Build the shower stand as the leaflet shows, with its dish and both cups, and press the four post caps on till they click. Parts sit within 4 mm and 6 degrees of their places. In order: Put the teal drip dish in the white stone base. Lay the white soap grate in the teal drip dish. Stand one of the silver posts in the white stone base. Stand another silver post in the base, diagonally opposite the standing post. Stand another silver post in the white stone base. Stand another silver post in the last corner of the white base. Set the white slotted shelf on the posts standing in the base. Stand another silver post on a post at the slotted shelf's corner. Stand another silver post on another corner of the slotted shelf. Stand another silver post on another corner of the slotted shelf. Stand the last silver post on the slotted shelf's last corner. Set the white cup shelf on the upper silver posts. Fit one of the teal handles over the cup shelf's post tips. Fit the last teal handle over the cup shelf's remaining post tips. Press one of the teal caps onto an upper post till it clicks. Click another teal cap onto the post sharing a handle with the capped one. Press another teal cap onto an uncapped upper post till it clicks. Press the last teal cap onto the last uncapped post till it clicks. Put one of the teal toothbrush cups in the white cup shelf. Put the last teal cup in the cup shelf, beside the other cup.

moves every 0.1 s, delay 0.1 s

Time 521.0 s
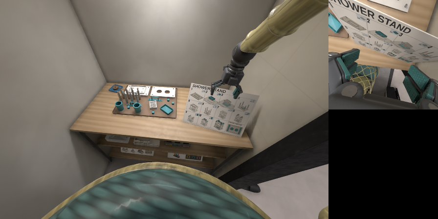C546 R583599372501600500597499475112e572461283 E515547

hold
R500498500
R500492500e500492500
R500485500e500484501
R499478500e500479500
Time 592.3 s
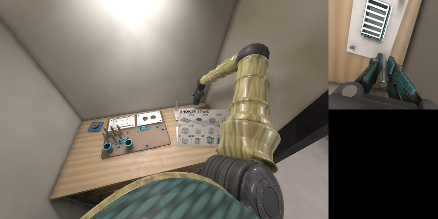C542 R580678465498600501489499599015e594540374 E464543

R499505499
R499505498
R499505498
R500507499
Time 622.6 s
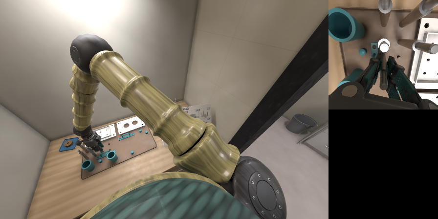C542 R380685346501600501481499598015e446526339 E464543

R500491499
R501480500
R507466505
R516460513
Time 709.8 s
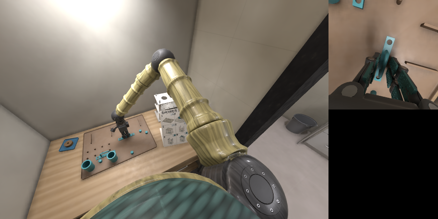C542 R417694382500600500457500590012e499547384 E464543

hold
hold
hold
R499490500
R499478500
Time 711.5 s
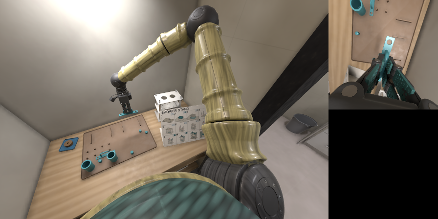C542 R439631397500600500476500597007e543510377 E464543

R557493539500528499500e546496495
R557493539500530499500e542497493
R557493540500532499500e541497492
R557493539501533499500e537498491
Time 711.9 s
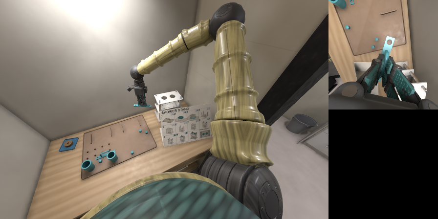C542 R463628413500600500519500598007e563509374 E464543

R558493539501534499500e535498491
R557493538500532499500e532500491
R556493539500531499500e529501492
R557494540500531499500e526502492
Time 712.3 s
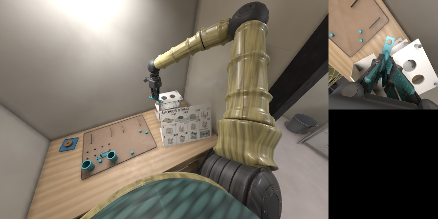C542 R488624430500600500563500578007e578510370 E464543

R557493540500529499500e524503493
R557493539500526499500e522505494
R553493536501522499500e518506496
R548495533501518498500e515507497
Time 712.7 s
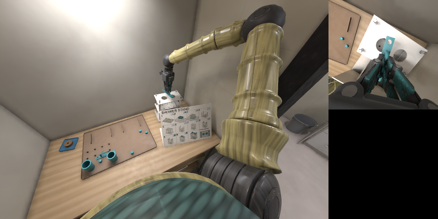C542 R513621447500600500589500547007e589512367 E464543

R540496528501511499500
R532499523500506499500
R524507516500503499500
R516516511
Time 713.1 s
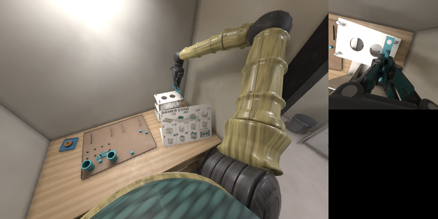C542 R529620458500600500595500533007e592516368 E464543

R508520506
R503519502e501510505
R500511499
R500502499501500500500
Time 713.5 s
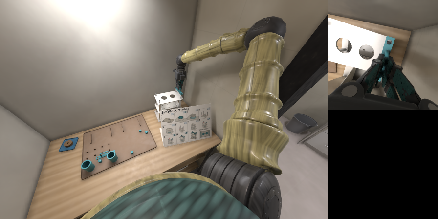C542 R533629460501600500595499532007e593520369 E464543

hold
R499499499
hold
hold
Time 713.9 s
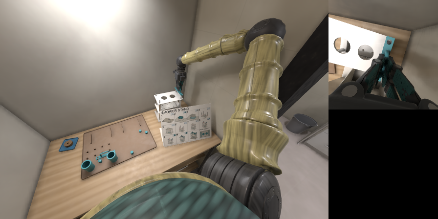C542 R533629461501600501595499532007e593519370 E464543

R499500499
R499502497500500499500
R498504496501501498500
R498504497
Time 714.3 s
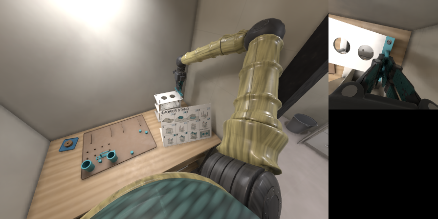C542 R532630460502600501595498532007e592519370 E464543

R499504498
R500505499
R500506499
R500505499
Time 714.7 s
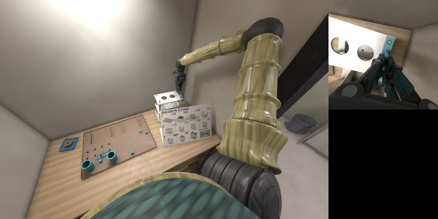C542 R532632460503600501595497531007e591519370 E464543

R499504499
R499504499
R500505499
R500505499
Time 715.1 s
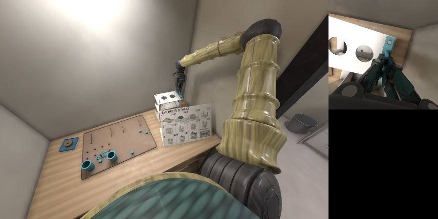C542 R532635460503600501595497531007e590520371 E464543

R500505499
R499505499
R499505500
R499505500
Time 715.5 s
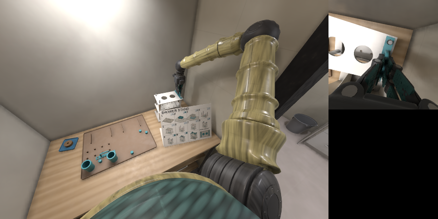C542 R532637460503600501595497531007e590521372 E464543

R500505499
R500499499
hold
hold
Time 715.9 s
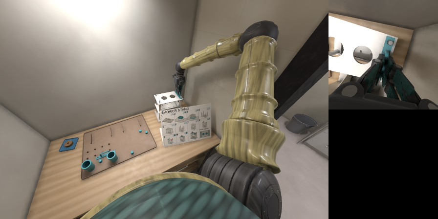C542 R532638460503600501595497531007e590521372 E464543

hold
hold
hold
R499499500500500500520
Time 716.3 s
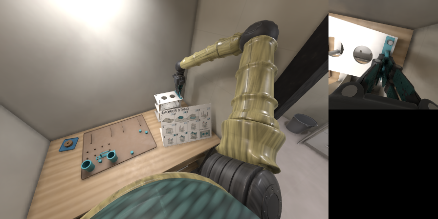C542 R532638460503600501595497531007e590521372 E464543

hold
hold
hold
R500497499
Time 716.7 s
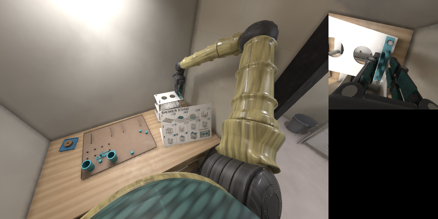C542 R532638460503600501595497531028e590521372 E464543

R500488499
R497475497
R490460492e502481489
R479456483500498499500e500477487
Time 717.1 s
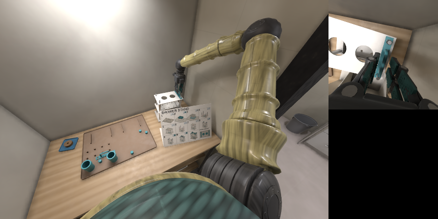C542 R531631459502600501595497531028e590516368 E464543

R463471470500494499500e493479491
R450491459500490500500e486483496
R445506455499486500500e481488501
R445511456499484500500e478492504
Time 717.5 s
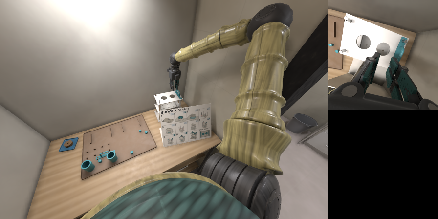C542 R515621445503600502591497541028e585508366 E464543

R447514456499482501500e476494506
R447515455499480501500e474496507
R447514456499480501500e472498508
R445514455499478501500e468499508
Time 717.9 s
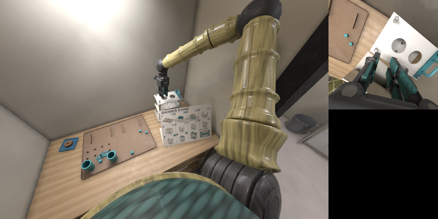C542 R492628427503600502576497565028e573505369 E464543

R446514455500477501500e466499508
R446514455500477501500e463501509
R447514456499477501500e460503509
R447514456499476501500e458505508
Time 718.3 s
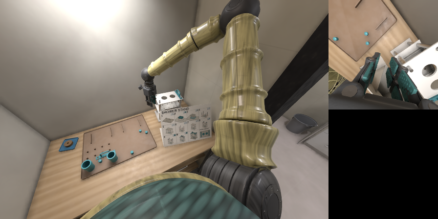C542 R468634408502600502550497586028e556505373 E464543

R446514456499476501500e456506508
R446514455499476501500e453508507
R446515456499476501500e451509505
R446515456499476501500e448510502
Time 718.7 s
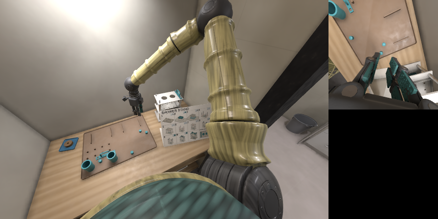C542 R445641389501600501517499599027e535508375 E464543

R446514457499478501500e448511500
R446514456500479501500e447513499
R447514457500480501500e447515497
R446515456499482501500e445516494
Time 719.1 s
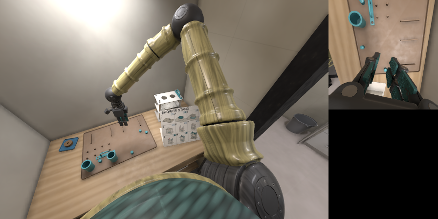C542 R422647370501600501484499599028e511513375 E464543

R446515457499484501500e445517491
R448517458500485501500e445519488
R454523463500489501500e449522488
R462528469500493501500e455524489
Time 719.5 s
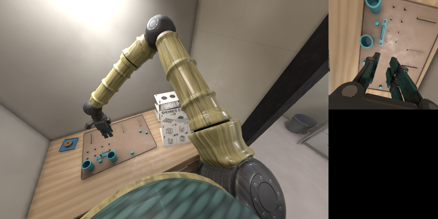C542 R400654352501600500461500592027e488520370 E464543

R472529478500496501500
R483529487
R489529492
R493530495e484521499
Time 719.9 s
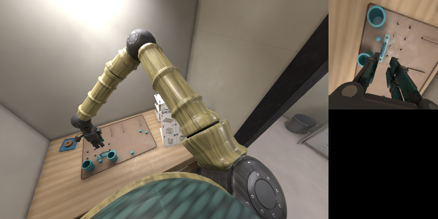C542 R389667343501600500456500590028e475529367 E464543

R496532497e486523500
R498531499e488521500
R499527500
R500520500
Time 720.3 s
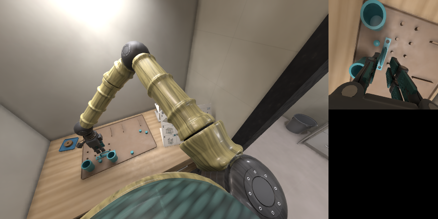C542 R387681342501600500456500590028e469539367 E464543

R500510499500500500500
hold
hold
hold
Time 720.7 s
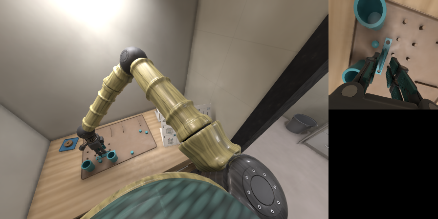C542 R387684342501600500456500590027e468540367 E464543

hold
R501509501
R502519501
R502524500e493517500
R500521500e495513500
